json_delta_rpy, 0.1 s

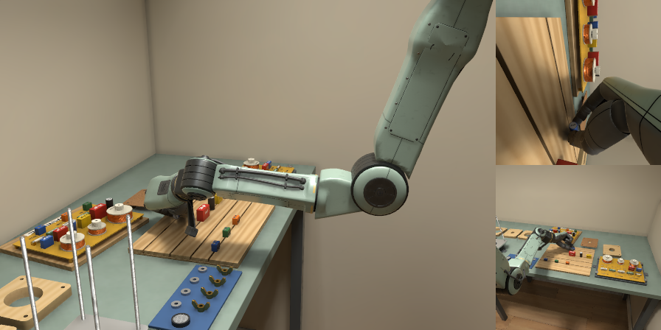R 677 -31 29, 16 -75 -64, 99 16 6, 3, tips 19 40 149, 22 70 151, 8 53 83, -13 49 74. Camera 57 906 503, 39 -87 -30, -91 -41 -1

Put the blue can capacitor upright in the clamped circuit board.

{"arm": {"position": {"x": -0.1, "y": 0.0, "z": 1.2}, "grip": 0.00}}
